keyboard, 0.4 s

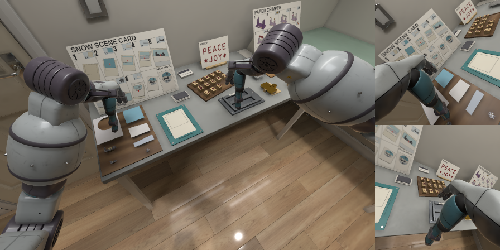R 183 398 478, 0 100 0, -6 0 100, 119, tips 21 -14 152, 30 130 154, 6 130 155. L -258 423 390, 0 100 0, 6 0 -100, 119, tips 21 14 152, 30 -130 154, 6 -130 154. Base. Head -4 52. Camera 555, 0 79 62, 100 0 0

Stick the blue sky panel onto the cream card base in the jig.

B 11 -42 2.5
